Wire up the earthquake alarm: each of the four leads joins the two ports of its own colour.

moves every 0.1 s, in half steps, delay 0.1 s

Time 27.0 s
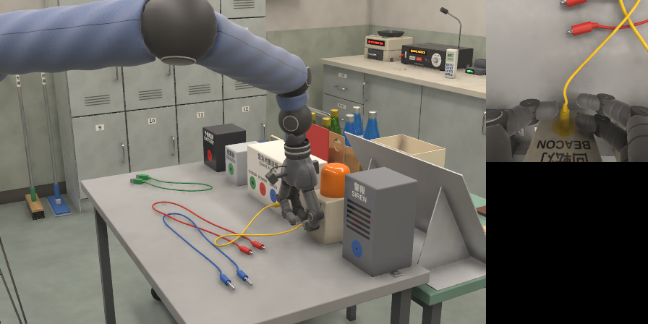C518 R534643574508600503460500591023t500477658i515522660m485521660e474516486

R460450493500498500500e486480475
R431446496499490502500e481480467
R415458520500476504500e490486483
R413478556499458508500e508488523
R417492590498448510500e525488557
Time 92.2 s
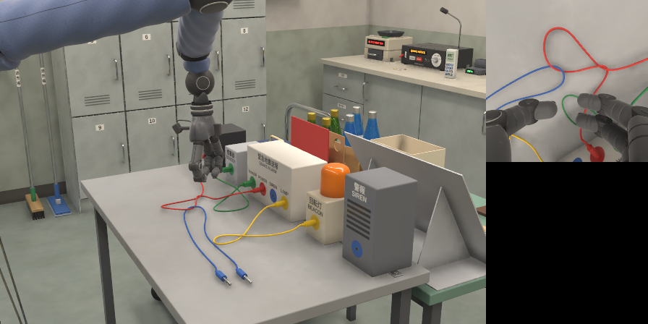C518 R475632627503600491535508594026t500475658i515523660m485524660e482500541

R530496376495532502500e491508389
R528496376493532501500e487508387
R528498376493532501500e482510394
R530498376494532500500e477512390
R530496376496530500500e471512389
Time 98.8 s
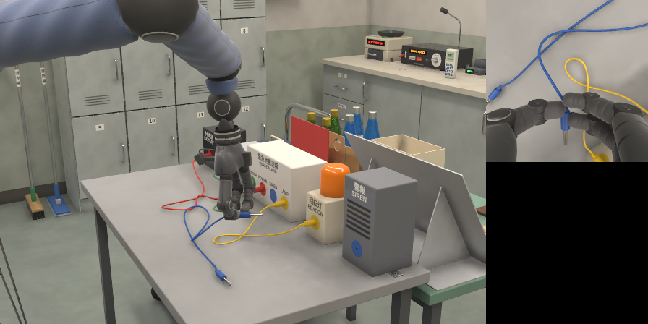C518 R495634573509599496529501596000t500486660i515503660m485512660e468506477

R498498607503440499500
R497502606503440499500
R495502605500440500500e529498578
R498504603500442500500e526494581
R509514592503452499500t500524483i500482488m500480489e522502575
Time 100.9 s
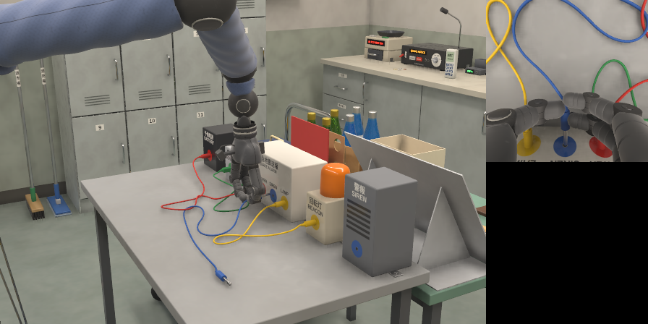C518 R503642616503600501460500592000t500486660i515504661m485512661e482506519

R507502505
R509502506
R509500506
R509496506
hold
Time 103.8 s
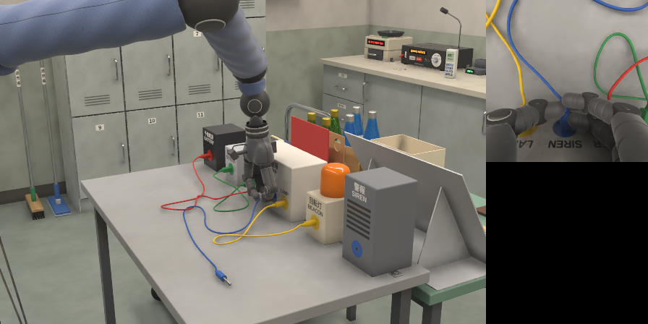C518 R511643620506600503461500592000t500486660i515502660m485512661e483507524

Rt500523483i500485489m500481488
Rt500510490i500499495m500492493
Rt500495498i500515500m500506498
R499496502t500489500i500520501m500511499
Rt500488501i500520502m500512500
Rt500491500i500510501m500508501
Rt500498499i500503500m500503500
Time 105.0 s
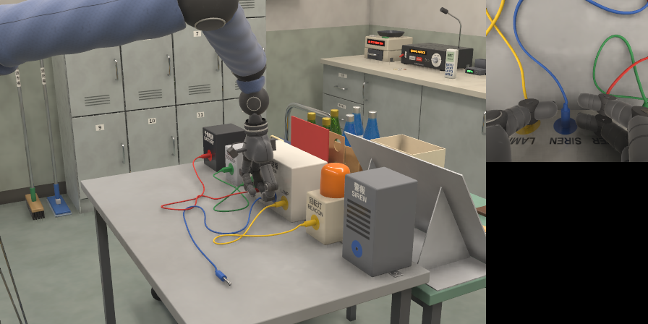C518 R510640619506600503461500592026t500475658i515524660m485523660e482505522

R440458435500524500500e482482426
R450476409500544500500e480502410
R464490395500556500500e477510407
R472496392498560499500
R473496395497562501500
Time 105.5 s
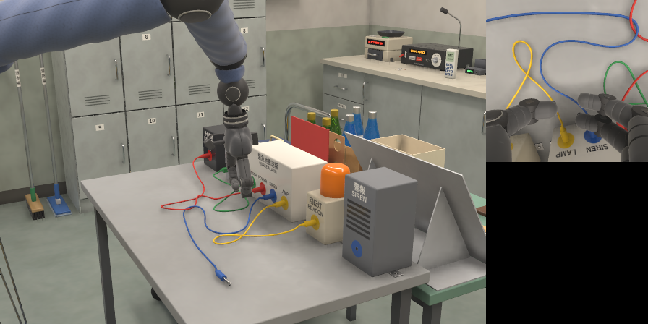C518 R498632601508600501487500599025t500475659i515524660m485523660e477501502

R473496395497562501500
R473496395498562499500e465514411
R474496393498562499500
R474496393498562499500
R473496395498562499500
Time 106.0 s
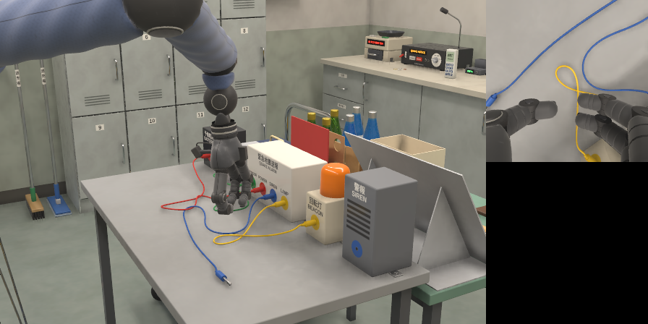C518 R492631573508600496542500591025t500475659i515524660m485523660e468505477

R473498395498560499500e449524413
R475502395498560499500e445524416
R476514402497552501500
R479534416497538501500
R485546436498522499500
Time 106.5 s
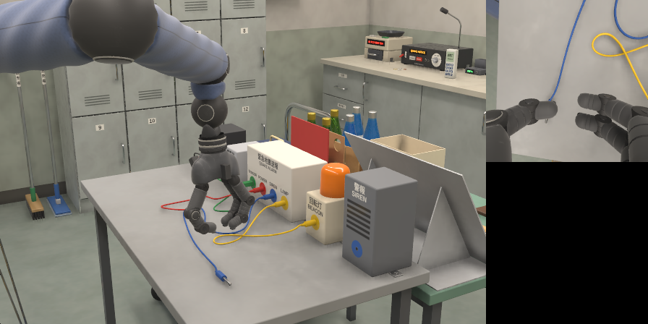C518 R486633545506600492583499556025t500475659i515524660m485523660e454512454

R488548459
R494534478
R497514492
hold
hold
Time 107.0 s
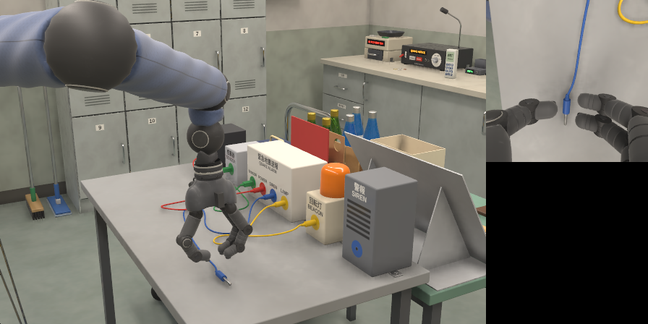C518 R484643535505599491588500548025t500475659i515524660m485523660e449519447

hold
R498514499
R500528500e505506504
R501534498e506506507
R501528498
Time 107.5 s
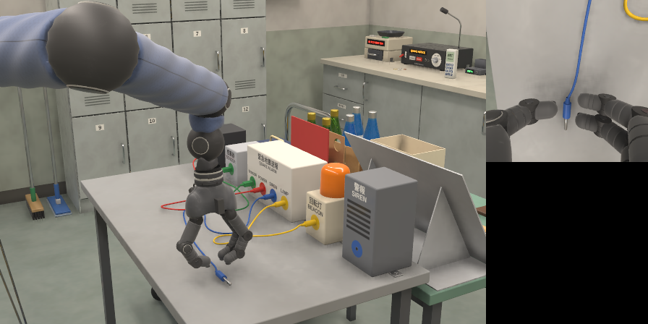C518 R484647534505599491588500548025t500475659i515524660m485523660e450520448

R498524499500500500500
R496520499
R496512499
hold
hold
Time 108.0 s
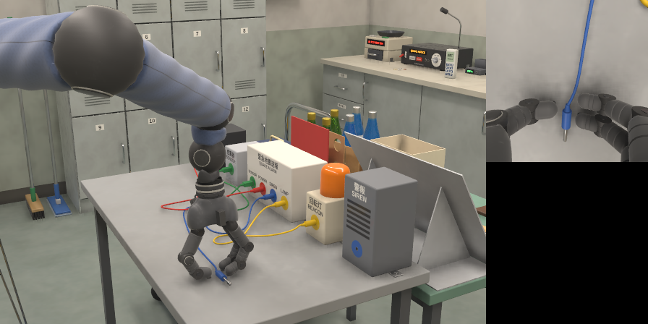C518 R484652534505599491588500548025t500475659i515523659m485523660e451521449

Rt500505500i500496501m500495500
hold
Ri500496501m500495500
Rt500503500i500496501m500495500
Rt500503500i500496501m500495500
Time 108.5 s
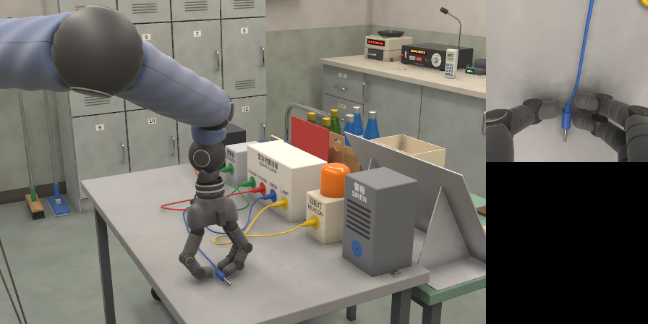C518 R484652534505599491588500548016t500480659i515519659m485518660e451521449

Rt500503500i500496501m500495500
Rt500504500i500496501m500495500
Rt500504500i500496500m500501500
Rt500499500i500495501m500501500
Ri500495500
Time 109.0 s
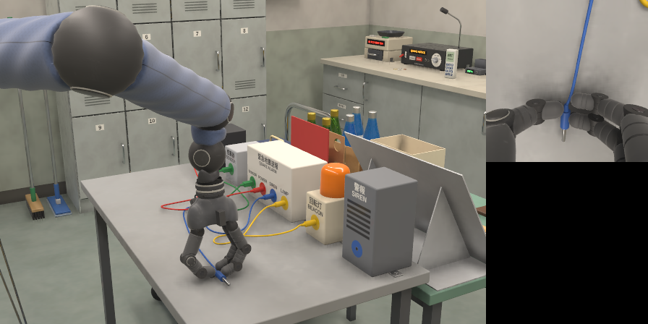C518 R484652534505599491588500548008t500484659i515514660m485514660e451521449

Ri500495500
Ri500495500
Ri500496501
Ri500496501
Ri500495501
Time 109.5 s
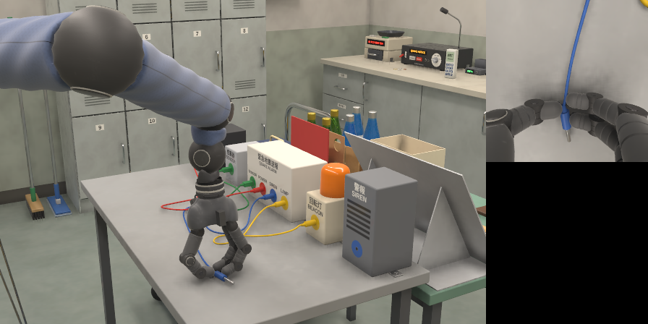C518 R484652534505599491588500548007t500482659i515508660m485515660e451521449

Rt500505498i500498499m500497499
R498488499
R500466500500498500500t500505498i500499499m500497499
R513448501500486500500t500504498m500497499
R533444498498468499500t500504498i500497498m500496498
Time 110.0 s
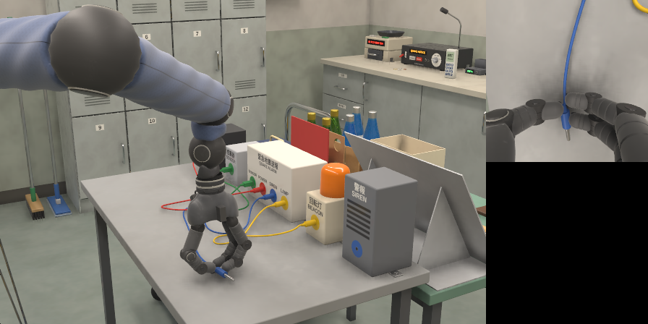C518 R485648534505599491587500550004t500484659i515507660m485514660e450521448

R552452495498452499500t500505498e491486490
R566462492500440500500i500496498m500496498e493484495
R570470491500436500500t500506497m500495498
R575476491499436497500i500495498
R574482493499434497500i500495497m500494497
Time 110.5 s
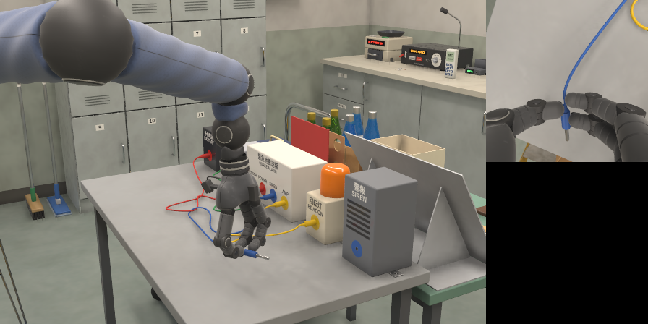C518 R500639532508600495554500584003t500485659i515506660m485513660e448517446

R575484491499434497500t500507496i500494497
R575486491499434497500m500493497e504512501
R576488492501436498500t500508496i500494497
R577492490501436498500
R579492491499434497500t500509495i500493496m500492496
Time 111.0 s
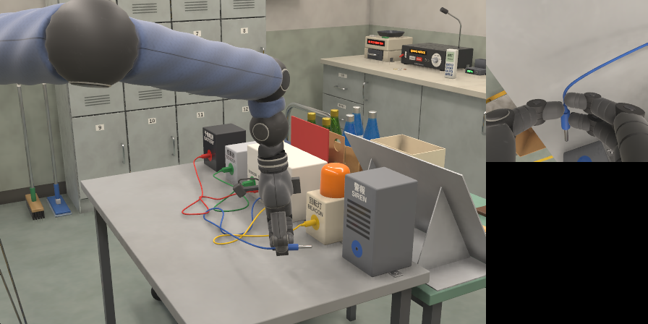C518 R521636530510600500498500600002t500485659i515505660m485513660e449518447

R576498494499438497500t500509495
R577508502499448497500t500510495i500492496m500491496
R568520508499464497500t500510494e534516539
R552530514t500511494i500492495m500490495
R529526514501496498500i500491495
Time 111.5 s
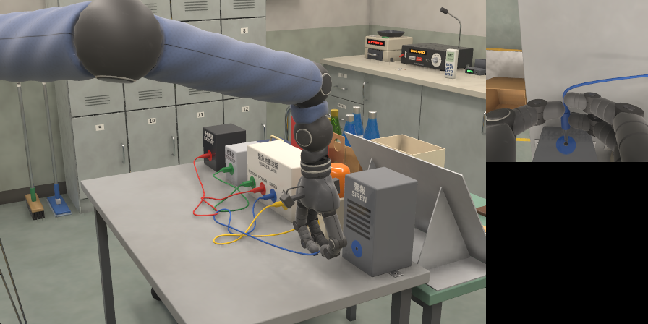C518 R541639530509600504455500589001t500485659i515505660m485513660e456518456

Rt500512493m500489495
R499496502i500490494
Rt500513492m500488494
Rt500512493m500489495
R497498501
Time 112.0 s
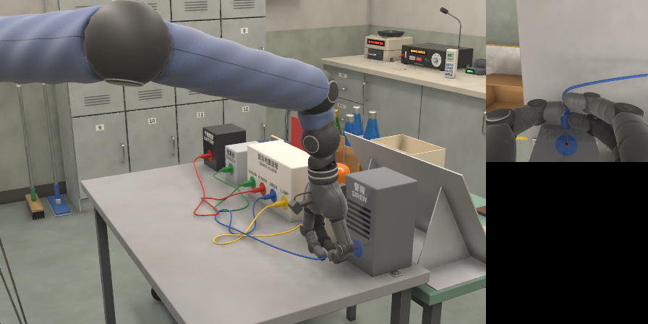C518 R543642531509599505455500589001t500485659i515505660m485513660e459519459

hold
hold
hold
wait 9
R499496502500502500500
R501494509499508502500
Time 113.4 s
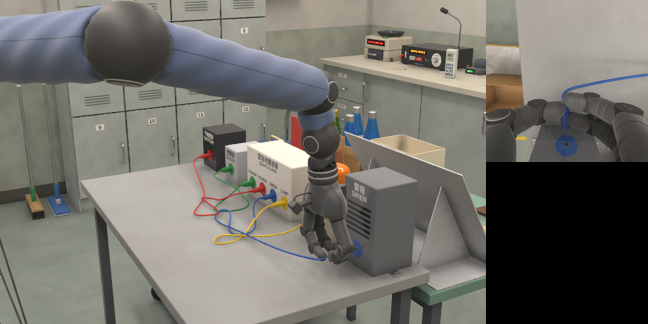C518 R544642531509599505455500589001t500485659i515504660m485512661e459519459

R502494516499516502500
R504500517
R506504511
R509502506
R509498506
